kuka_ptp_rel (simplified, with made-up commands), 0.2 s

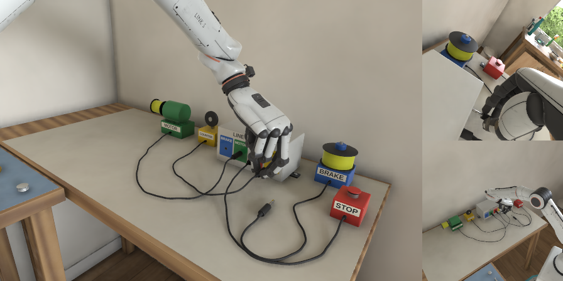R joints 9 46 75 -63 87 93, 677 -234 58, 0 0 -100, -38 -93 0, 6, tips 20 50 177, 35 77 178, 8 79 178, -14 61 80, -31 59 72. Torso joints 534. Base. Camera 28 -303 384, 88 27 -38, 31 -95 3

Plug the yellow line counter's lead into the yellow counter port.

PTP_REL {A1 -0.04, A2 0.72, A3 -1.15, A4 -0.44, A5 0.64, A6 0.20}
GRIP(0.0)
